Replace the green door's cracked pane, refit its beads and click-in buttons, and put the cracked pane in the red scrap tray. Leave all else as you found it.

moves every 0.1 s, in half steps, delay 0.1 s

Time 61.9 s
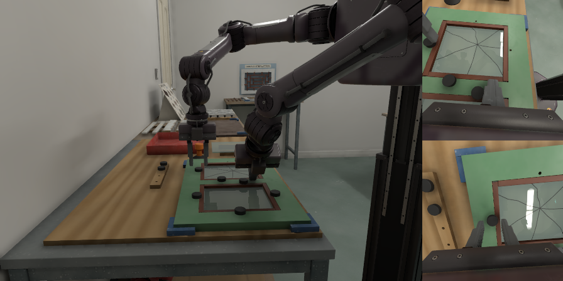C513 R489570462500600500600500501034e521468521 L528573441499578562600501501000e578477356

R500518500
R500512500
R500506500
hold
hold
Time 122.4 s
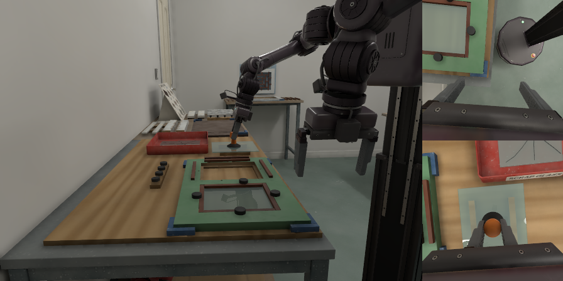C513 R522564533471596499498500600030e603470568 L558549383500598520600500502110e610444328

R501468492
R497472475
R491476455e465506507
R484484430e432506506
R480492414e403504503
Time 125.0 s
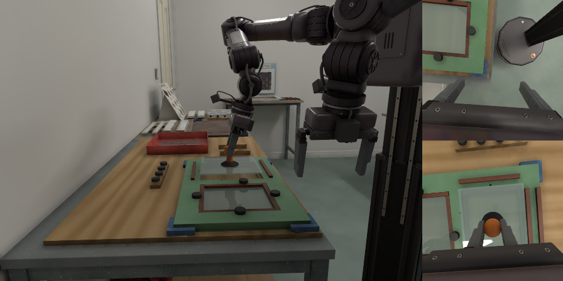C513 R513561463471596499498501600030e525463530 L558549383500598520600500502110e610444328

R504504502495498496500
R502504501495500496500
R503502499495500496500
R502502501
R501502503
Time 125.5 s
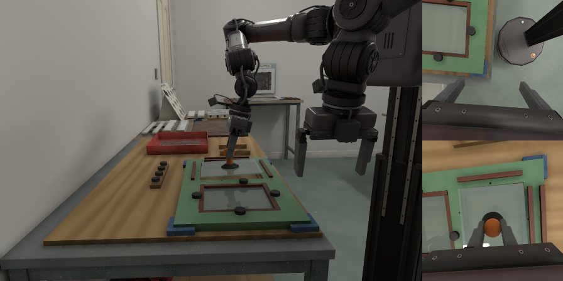C513 R513563463475597495499505600030e528464534 L558549383500598520600500502110e610444328

R499502502
R499502502
R501502503502500501500
R504504502503500503500
R504506500503500503500
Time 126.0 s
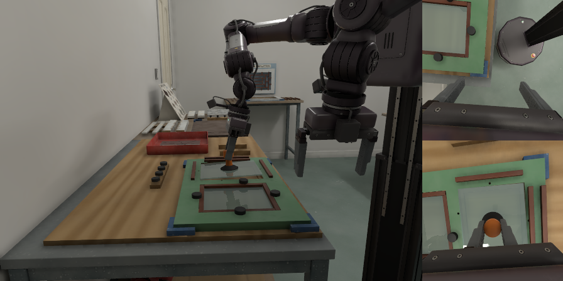C513 R512565464476597495498505600030e528464534 L558549383500598520600500502110e610444328

R504506500503500503500
R505506498505500504500
R505506498505500504500
R505506498503500503500
R505504498503500503500
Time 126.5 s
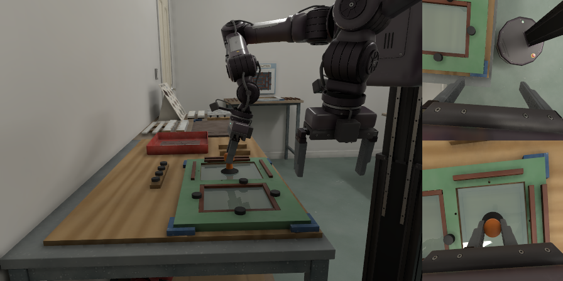C513 R513567463473596498498502600030e525465530 L558549383500598520600500502110e610444328

hold
hold
hold
R503500497504498500500
R504500495513498499500
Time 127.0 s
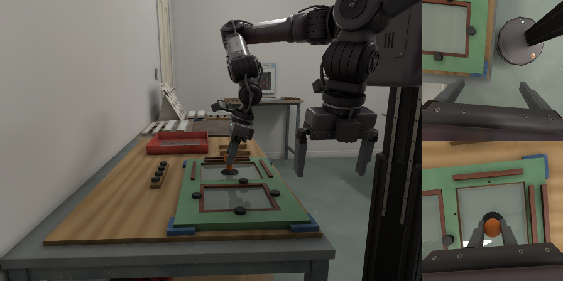C513 R513568463471596500498500600030e524466528 L558549383500598520600500502110e610444328

R503498493520500500500
R503498493523500501500
R503496493526500500500
R503496493526500500500e475490409
R503498493522498500500e485490422
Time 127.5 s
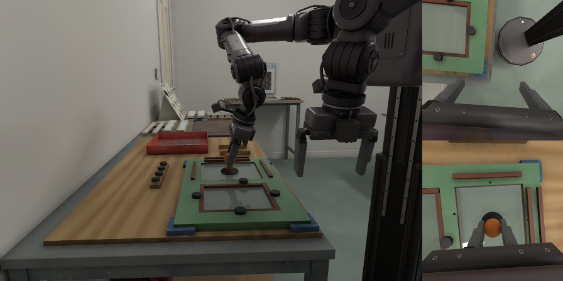C513 R513567462470594515498484599030e519466513 L558549383500598520600500502110e610444329

R503500493517498501500e491500440
R503490497e496498472
R503482503498500499500e500490506
R501478507489500500500
R502478510480500500500
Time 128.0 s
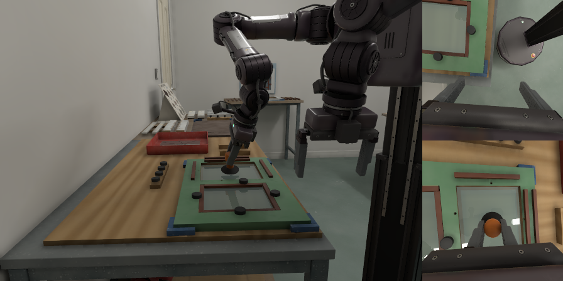C513 R513565460470592525498473596030e517463502 L558549382500598520600500502110e610444328

R502478512472500499500
R502478512468500498500
R502482510474500500500
R501486507482500501500
R502492501489500500500
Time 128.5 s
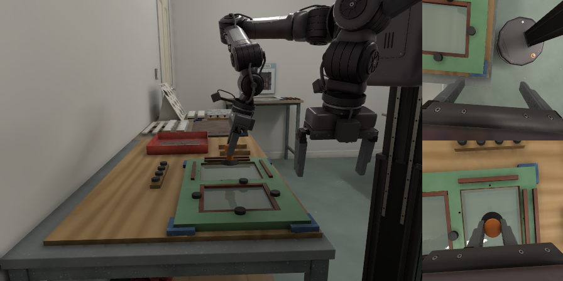C513 R513560462471596505498494600030e523461526 L558549383500598520600500502110e610444328

hold
R503498499
hold
R501498503
R497498512
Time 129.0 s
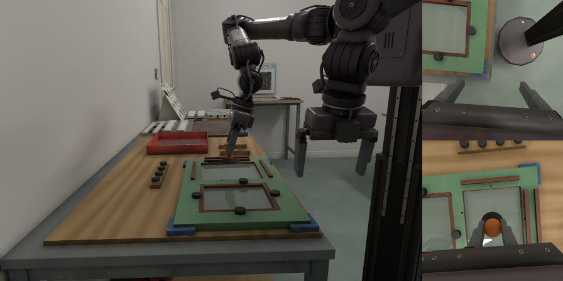C513 R513558463471596499498500600030e526461530 L558549383500598520600500502110e610444328

R493498523
R481500544
R469500563
R461500579
R457498588
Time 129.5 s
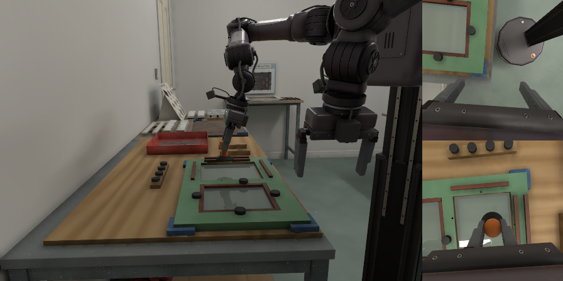C513 R508559472471596499498500600030e532462541 L558549383500598520600500502110e610444328

R455498592
R456498590
R457500588502502501500
R457500586
R461504577
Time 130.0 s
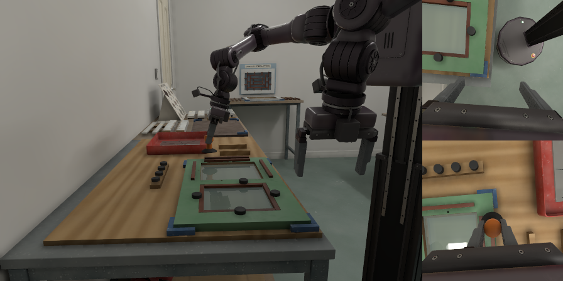C513 R496559497471596499498500600030e551466557 L558549383500598520600500502110e610444328

R468510567
R478522547
R488530530
R495534513
R501534503
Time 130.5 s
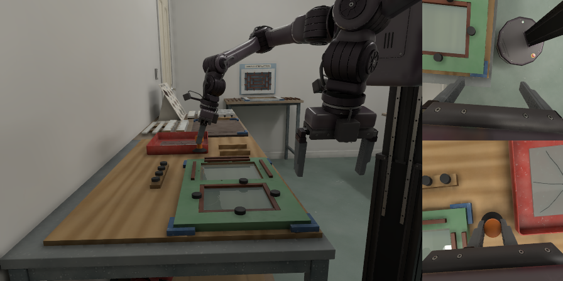C513 R487564513471596500499500600030e556466561 L558549383500598520600500502110e610444328

R503524497
R504516500
hold
R503500499
hold
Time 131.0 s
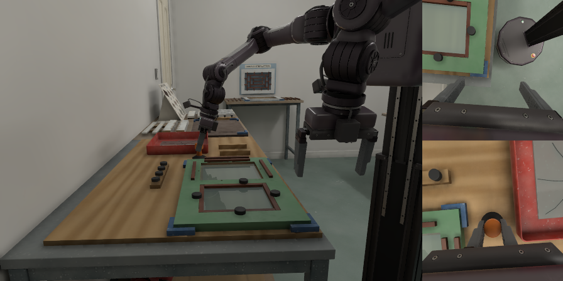C513 R487570513471596500499500600030e554467559 L558549383500598520600500502110e610444328

hold
hold
hold
R503498499500498500520
hold
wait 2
